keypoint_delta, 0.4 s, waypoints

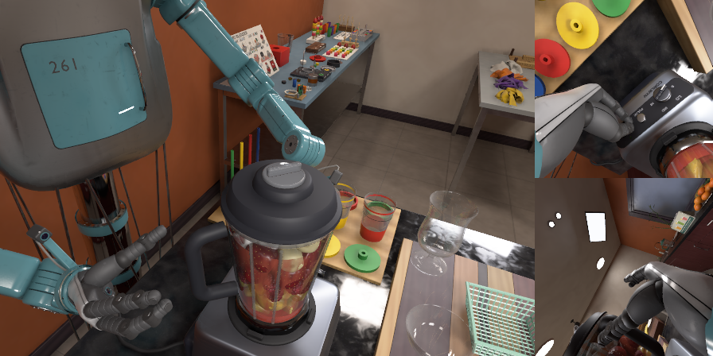R -114 333 301, 83 -51 22, 21 -8 -97, 96, tips 15 -12 123, 21 106 124, 4 106 125. L 46 526 509, -38 31 -87, -12 -95 -28, 0, tips 15 -40 123, 19 -50 125, 6 -44 67. Base. Camera 651, 3 56 83, 100 -5 0

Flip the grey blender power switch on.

R500500500t500500500i500500500 L486501505499500500499500500t503472486i505528484m500500500 B500500500
